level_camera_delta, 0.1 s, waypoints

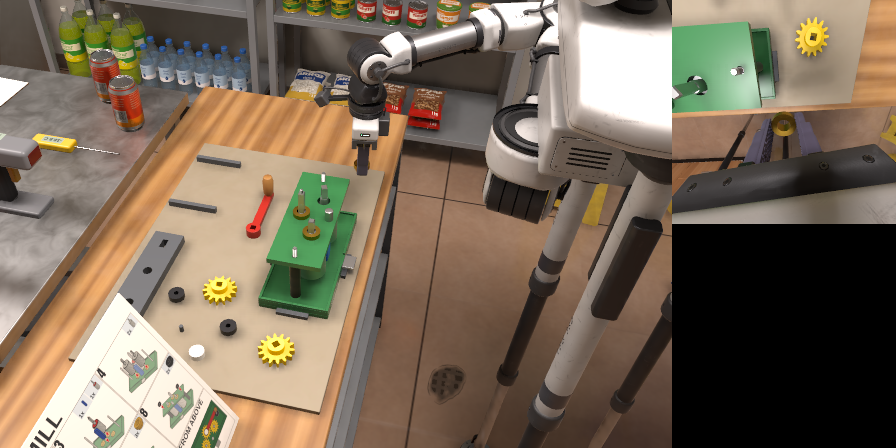R 74 786 1022, 0 100 0, 5 0 100, 31. Base. Camera 938, 2 68 73, 100 -3 0

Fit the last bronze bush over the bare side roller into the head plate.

R447437436500500500469 B500500500
